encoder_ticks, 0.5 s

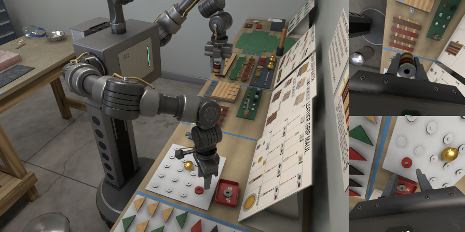R joints 107 23 -121 83 -67 18 100, 600 -247 60, 1 0 -100, -75 66 -1, 46. L joints 142 24 -122 121 -59 36 106, 431 181 253, 0 0 -100, 98 22 0, 33. Torso joints 701. Base. Camera 852 -794 787, -45 66 -60, 84 54 -3
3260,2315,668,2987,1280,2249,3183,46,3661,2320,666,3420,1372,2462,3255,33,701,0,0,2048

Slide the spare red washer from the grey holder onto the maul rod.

3268,2340,667,3038,1283,2239,3194,46,3661,2320,666,3421,1372,2462,3256,0,701,0,0,2048
